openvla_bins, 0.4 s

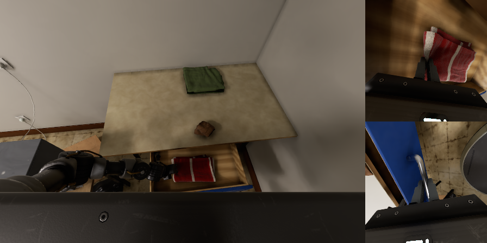R 105 429 790, -8 -22 97, 8 97 23, 12. L -49 284 877, 38 26 89, 91 -30 -30, 8. Base. Head 0 58. Camera 1626, 0 -53 -85

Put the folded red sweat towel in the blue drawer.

128 128 128 128 128 128 0 126 129 130 128 127 129 10 128 128 128 128 128
